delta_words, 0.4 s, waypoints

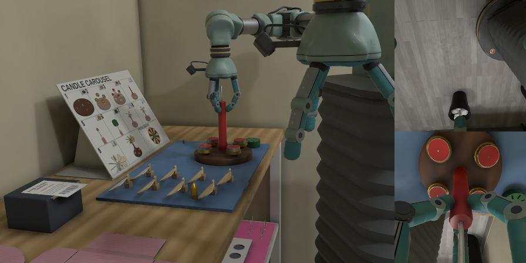R 64 224 1267, 0 100 0, 66 0 75, 18, tips 0 -17 146, 15 9 145, -15 9 145. L 168 134 522, 0 100 0, -15 0 99, 142, tips 0 82 147, 71 -41 147, -71 -41 147. Base. Camera 389, -1 23 97, 100 4 0

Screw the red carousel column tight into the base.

R away 1 cw 57 close 14t500521488i472485480m528483479 L right 0 tipaway 0 B500500500
